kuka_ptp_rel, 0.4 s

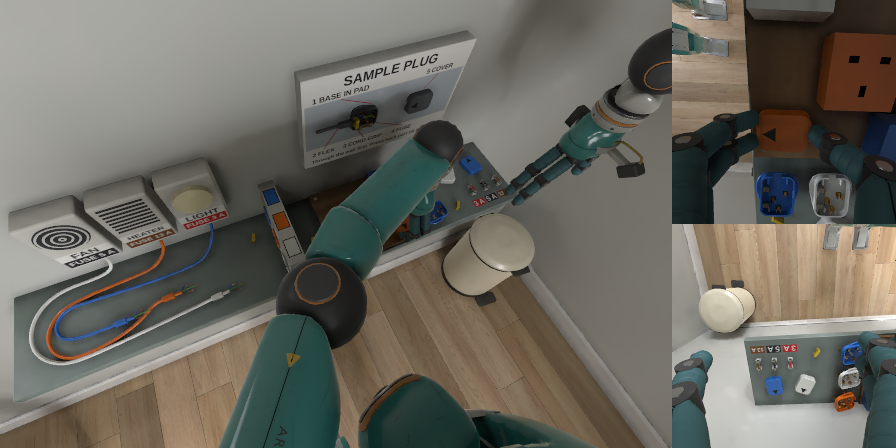R joints 67 94 -52 108 101 -92 -61, 396 -409 174, -1 -1 -100, -5 100 -1, 126, tips 0 -75 146, 12 74 147, -12 74 147. L joints 96 -10 -68 32 -102 85 63, 469 -185 36, 1 0 -100, 100 5 1, 43, tips 0 30 145, 12 -30 146, -12 -30 146. Torso joints 483. Base. Camera 212 94 633, 43 -21 -88, -35 -93 5

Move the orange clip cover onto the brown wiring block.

L: PTP_REL {A1 -0.52, A2 -0.70, A3 -0.38, A4 -1.30, A5 -0.18, A6 -0.81, A7 -0.67}
L: GRIP(28.6)
L: SET_thumb({thumb_x 0.0, thumb_y 3.3, thumb_z 0.4})
L: SET_index({index_x 0.0, index_y -2.9, index_z 0.2})
L: SET_middle({middle_x 0.0, middle_y -2.0, middle_z 0.3})
